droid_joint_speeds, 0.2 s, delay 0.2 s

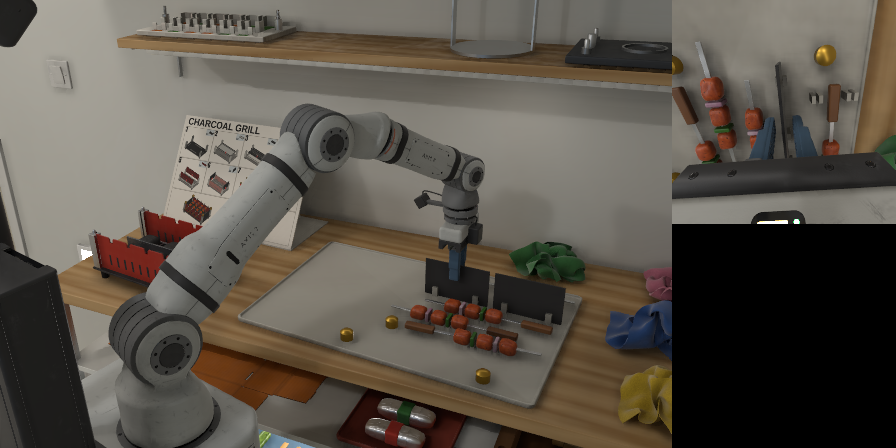R joints 15 46 72 0 62 -114, 695 -173 935, 0 0 -100, 99 15 0, 21. Torso joints 480. Base. Camera -457 -775 1638, 71 57 -42, 61 -79 -3

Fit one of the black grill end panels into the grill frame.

[0.00, 0.01, -0.02, 0.00, 0.01, 0.00, 1.00, 0.000, 0.000, 0.000, 0.00]
